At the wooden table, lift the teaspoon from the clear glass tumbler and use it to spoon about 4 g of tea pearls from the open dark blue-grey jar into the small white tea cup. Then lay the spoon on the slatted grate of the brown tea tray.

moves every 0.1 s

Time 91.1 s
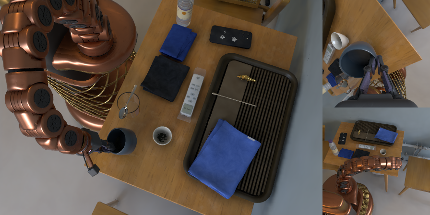C570 R455732297540591505420538454005e420641342

R500498502496500518500
R500499503496500518500
R500499503495500518500
R501499503495500518500
R501499503496500517500
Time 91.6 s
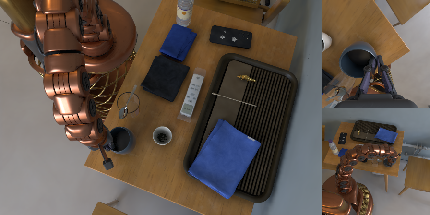C570 R455732299511599497413508452005e444636350

R501500504496500517500
R501502504496500515500
R502504505497500512500
R501506504499500507500
R501506504500500503500
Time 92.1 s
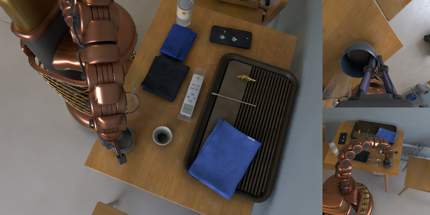C570 R456733301484598490414481452005e462639357

R500504502500500501500
hold
R500502501
R500502501
hold
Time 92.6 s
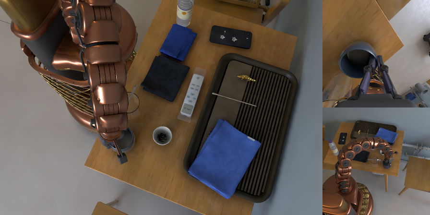C570 R456734301482598490414480452005e463639357

hold
R500499500500500500500
hold
hold
hold
R500501500500500500523
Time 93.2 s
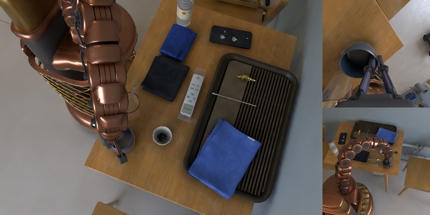C570 R456734301482598490414480452005e463639357

hold
hold
hold
hold
hold
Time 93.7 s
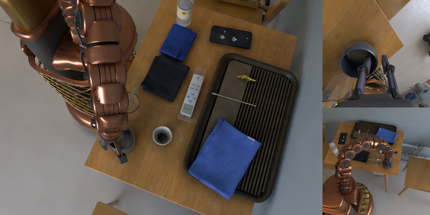C570 R456734301482598490414479452029e463639357

hold
R501494501
R503487503500499501500
R505481505501496502500
R505479507501493504500
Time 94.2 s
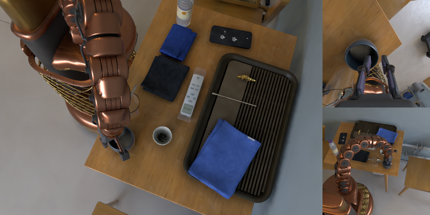C570 R457728303481598490417478449029e463637360

R505481508501489506500
R505487511501485508500
R505491512502483509500
R504491512502483510500
R504491511501483510500
